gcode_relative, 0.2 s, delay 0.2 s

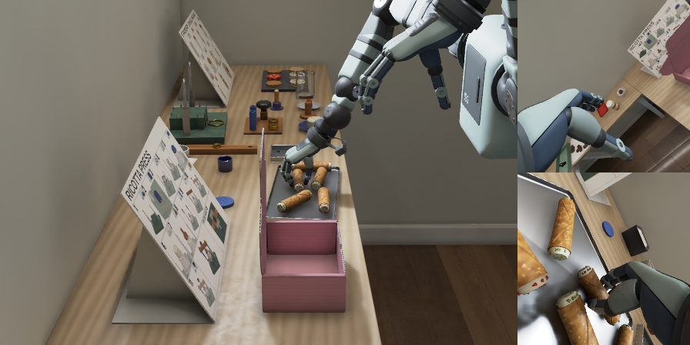R 454 -397 868, 1 -13 -99, 99 11 0, 22, tips 13 21 105, 18 56 106, 3 56 106, -10 55 103. L 335 466 1349, 0 0 -100, -100 0 0, 81, tips 13 10 103, 18 -89 104, 3 -89 105, -11 -90 102. Base. Camera 491 1387 1638, 3 -92 -39, -100 -3 -2

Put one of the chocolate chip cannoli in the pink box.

T1 G91 G1 X0.0 Y0.0 Z0.0 A0.0 B0.0 C0.0 S4.9
T1 M100 (thumb) 0.4 7.1 -2.3
T1 M100 (index) 0.0 -3.1 -1.6
T1 M100 (middle) 0.0 -2.9 -0.7
T1 M100 (ring) -0.1 -1.2 -0.7
